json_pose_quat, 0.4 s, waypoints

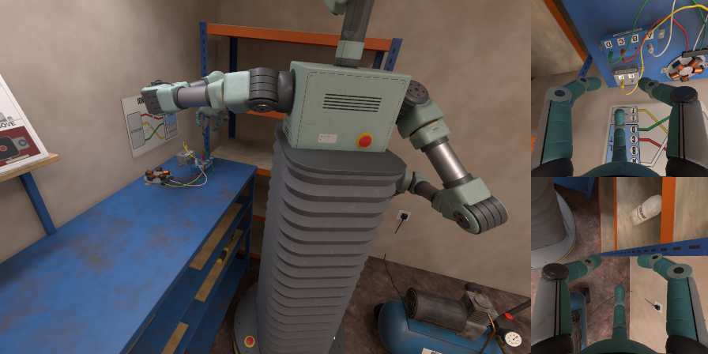R 200 -316 838, 55 25 -80, 64 -74 21, 59, tips 0 -38 146, 32 19 147, -32 19 147. L 466 433 1059, 26 25 -93, -96 11 -24, 61, tips 0 38 147, 33 -19 147, -34 -19 147. Base. Camera -654 284 1427, 87 -12 -48, -9 -99 9
{"right": {"position": [0.200, -0.316, 0.838], "rotation": [0.011, -0.877, -0.360, -0.318], "gripper": 0.059, "thumb": [0.000, -0.038, 0.146], "index": [0.032, 0.019, 0.147], "middle": [-0.032, 0.019, 0.147]}, "left": {"position": [0.466, 0.433, 1.059], "rotation": [0.185, -0.668, 0.721, 0.004], "gripper": 0.061, "thumb": [0.000, 0.038, 0.147], "index": [0.033, -0.019, 0.147], "middle": [-0.034, -0.019, 0.147]}, "base": [0.000, 0.000, 0.000]}

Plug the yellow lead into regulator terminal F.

{"right": {"gripper": 0.060, "thumb": [0.000, -0.038, 0.147], "middle": [-0.033, 0.019, 0.147]}, "left": {"position": [0.452, 0.419, 1.062], "rotation": [0.217, -0.664, 0.716, 0.002], "thumb": [0.000, 0.039, 0.147], "index": [0.032, -0.019, 0.147], "middle": [-0.034, -0.019, 0.146]}}
